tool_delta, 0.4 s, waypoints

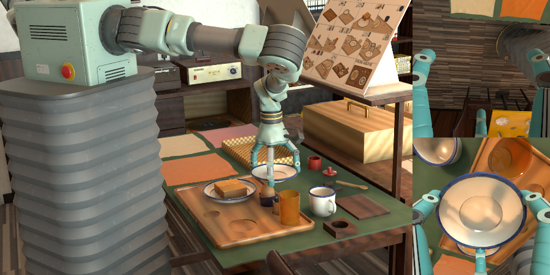R 153 578 1481, 1 100 0, -96 1 -29, 121, tips 0 -71 148, 60 32 147, -59 32 148. L -404 218 2016, 0 100 0, 79 0 -61, 142, tips 0 82 147, 71 -41 147, -71 -41 147. Base. Camera 702, -2 30 95, 100 6 0

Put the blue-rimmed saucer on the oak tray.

R534566499499500507485t500511502i484490502m516491502 L500500500500500500500 B500500500
